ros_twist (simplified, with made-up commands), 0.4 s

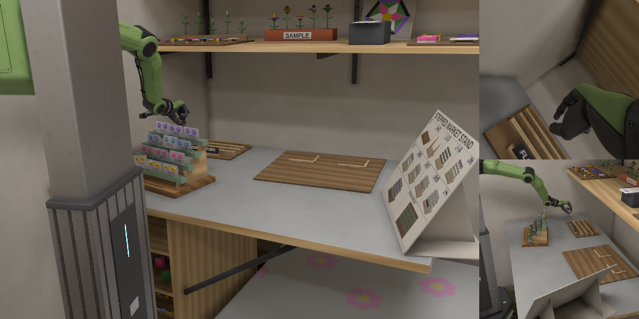R -30 -833 133, -32 -47 -82, 5 -88 48, 0, tips 20 36 124, 21 60 125, 6 34 78, -10 33 67. Base. Camera -696 947 559, 23 -93 -30, -97 -23 -3

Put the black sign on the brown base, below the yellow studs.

twist: {linear: {x: -0.151, y: 0.039, z: -0.088}, angular: {x: 0.19, y: -0.50, z: -0.35}}
gripper: {position: 0.000}
thumb: {thumb_x: 0.000, thumb_y: 0.000, thumb_z: 0.000}
index: {index_x: 0.000, index_y: 0.000, index_z: 0.000}
middle: {middle_x: 0.000, middle_y: 0.000, middle_z: 0.000}
ring: {ring_x: 0.000, ring_y: 0.000, ring_z: 0.000}
cmd_vel: {linear: {x: 0.000, y: 0.000}, angular: {z: 0.000}}
